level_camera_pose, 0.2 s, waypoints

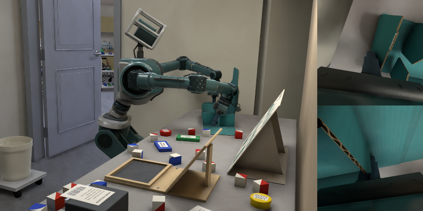R 315 440 1747, -38 92 4, -10 0 -100, 3. L 370 413 2084, 0 100 0, -10 0 -100, 0. Base. Camera 1218, 1 19 98, 100 -3 0
R579610687462592504490500400003 L592603771500600500490500400000 B500500500

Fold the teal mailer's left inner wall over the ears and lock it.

R578613687457590505490500400005 L593609772500600500490500401002
